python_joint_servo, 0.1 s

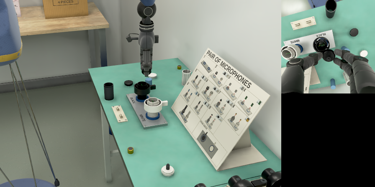R joints 96 36 -111 115 -72 -3 99, 666 -153 947, 0 1 -100, 38 93 1, 33, tips 0 -28 176, 15 28 178, -15 28 178. Torso joints 797. Base. Camera 137 -1417 1576, 32 82 -48, 93 -37 0
arm.servo_j([1.678, 0.634, -1.935, 2.002, -1.257, -0.051, 1.729])
arm.gripper.move(0.033)
arm.move_thumb(0.000, -0.028, 0.176)
arm.move_index(0.015, 0.028, 0.178)
arm.move_middle(-0.015, 0.028, 0.178)
torso.move(0.797)
base.move(0.000, 0.000, 0.000)

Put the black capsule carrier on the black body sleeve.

arm.servo_j([1.729, 0.655, -1.999, 2.055, -1.221, -0.036, 1.751])
arm.gripper.move(0.019)
arm.move_thumb(0.000, -0.021, 0.174)
arm.move_index(0.015, 0.022, 0.176)
arm.move_middle(-0.015, 0.022, 0.176)
torso.move(0.795)
